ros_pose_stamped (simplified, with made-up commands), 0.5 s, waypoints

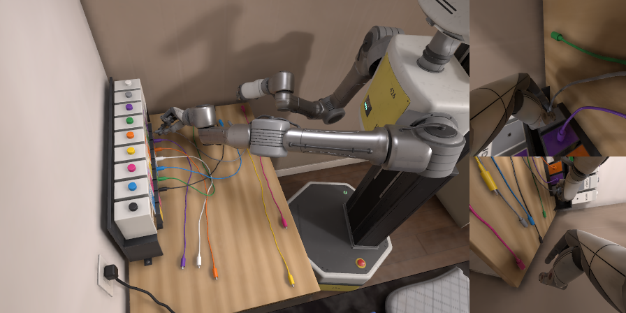R 516 -317 82, 16 -65 -74, 97 24 0, 11, tips 15 31 134, 16 70 136, 7 47 80, -11 44 71. L 844 -117 60, 79 29 -54, -26 96 14, 1, tips 17 -39 134, 17 -63 135, 7 -49 67, -11 -47 60. Base. Camera 568 691 966, -2 -61 -79, -100 -3 4
right_pose: {position: {x: 0.5158, y: -0.3172, z: 0.0818}, orientation: {x: 0.577, y: 0.733, z: -0.221, w: 0.283}}
right_gripper: {position: 0.0113}
right_thumb: {thumb_x: 0.0154, thumb_y: 0.0313, thumb_z: 0.1343}
right_index: {index_x: 0.0163, index_y: 0.0703, index_z: 0.1356}
right_middle: {middle_x: 0.0067, middle_y: 0.0472, middle_z: 0.0798}
right_ring: {ring_x: -0.0107, ring_y: 0.0436, ring_z: 0.0708}
left_pose: {position: {x: 0.8439, y: -0.1173, z: 0.0597}, orientation: {x: -0.080, y: 0.873, z: 0.125, w: 0.464}}
left_gripper: {position: 0.0011}
left_thumb: {thumb_x: 0.0166, thumb_y: -0.0388, thumb_z: 0.1344}
left_index: {index_x: 0.0170, index_y: -0.0633, index_z: 0.1354}
left_middle: {middle_x: 0.0073, middle_y: -0.0488, middle_z: 0.0673}
left_ring: {ring_x: -0.0106, ring_y: -0.0469, ring_z: 0.0602}
base: {forward: 0.0000, left: 0.0000, turn_left: 0.000}

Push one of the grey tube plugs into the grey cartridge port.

right_pose: {position: {x: 0.5163, y: -0.3169, z: 0.0816}, orientation: {x: 0.577, y: 0.733, z: -0.222, w: 0.284}}
right_thumb: {thumb_x: 0.0152, thumb_y: 0.0314, thumb_z: 0.1343}
right_index: {index_x: 0.0159, index_y: 0.0705, index_z: 0.1356}
right_middle: {middle_x: 0.0066, middle_y: 0.0474, middle_z: 0.0800}
right_ring: {ring_x: -0.0112, ring_y: 0.0435, ring_z: 0.0707}
left_pose: {position: {x: 0.8470, y: -0.1155, z: 0.0589}, orientation: {x: -0.081, y: 0.874, z: 0.124, w: 0.463}}
left_gripper: {position: 0.0000}
left_thumb: {thumb_x: 0.0196, thumb_y: -0.0628, thumb_z: 0.1255}
left_index: {index_x: 0.0210, index_y: -0.0400, index_z: 0.1254}
left_middle: {middle_x: 0.0072, middle_y: -0.0482, middle_z: 0.0675}
left_ring: {ring_x: -0.0106, ring_y: -0.0463, ring_z: 0.0603}
base: {forward: -0.0001, left: 0.0000, turn_left: 0.000}
